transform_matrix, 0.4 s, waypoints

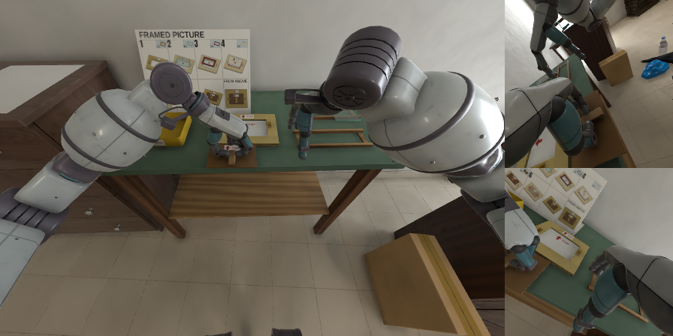R 635 -158 91, 0 1 -100, 100 -2 0, 110, tips 21 -7 154, 30 123 155, 6 123 154. L 634 38 28, 1 -1 -100, -2 100 -1, 6, tips 25 -38 133, 28 -73 136, 9 -56 78. Base. Camera 256 -4 415, 64 -3 -77, -5 -100 0
right matrix: 0.021 1.000 -0.001 0.635 1.000 -0.021 0.007 -0.158 0.007 -0.001 -1.000 0.091; gripper: 0.110; thumb: 0.021 -0.007 0.154; index: 0.030 0.123 0.155; middle: 0.006 0.123 0.154
left matrix: -1.000 -0.020 0.014 0.634 -0.020 1.000 -0.005 0.038 -0.014 -0.006 -1.000 0.028; gripper: 0.006; thumb: 0.025 -0.038 0.133; index: 0.028 -0.073 0.136; middle: 0.009 -0.056 0.078
base: 0.000 0.000 0.000

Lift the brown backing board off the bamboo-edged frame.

right matrix: 0.021 1.000 -0.002 0.635 1.000 -0.021 0.005 -0.158 0.005 -0.002 -1.000 0.090
left matrix: -1.000 -0.018 0.003 0.640 -0.018 1.000 -0.006 0.040 -0.002 -0.006 -1.000 0.003; gripper: 0.000; thumb: 0.026 -0.047 0.130; index: 0.029 -0.065 0.132; middle: 0.009 -0.056 0.079
